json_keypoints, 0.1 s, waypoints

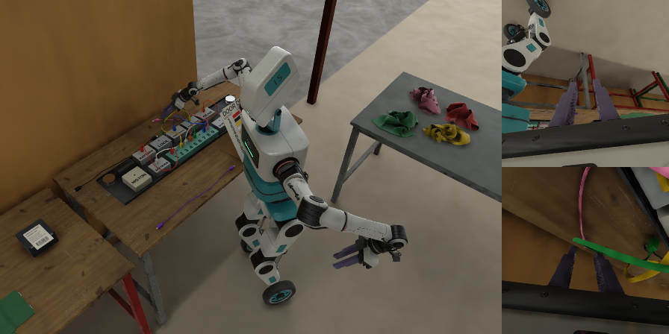R 398 -709 58, 66 -25 -71, 36 93 0, 35. L -2 555 226, 50 -30 -81, 52 85 0, 31. Base. Camera 623 1131 1496, -28 -64 -72, -93 35 5
{"right": {"points": [319.0, -678.4, 142.7, 388.1, -734.6, 57.6, 407.9, -683.4, 57.7]}, "left": {"points": [-62.0, 591.3, 323.0, 11.4, 576.9, 225.8, -15.0, 533.4, 225.6]}, "base": [0.0, 0.0, 0.000]}

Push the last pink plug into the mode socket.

{"right": {"points": [325.6, -679.9, 134.7, 394.2, -735.9, 49.2, 414.2, -684.8, 49.4]}, "left": {"points": [-62.6, 590.8, 322.6, 10.8, 576.4, 225.3, -15.6, 532.9, 225.1]}, "base": [0.1, 0.0, 0.000]}
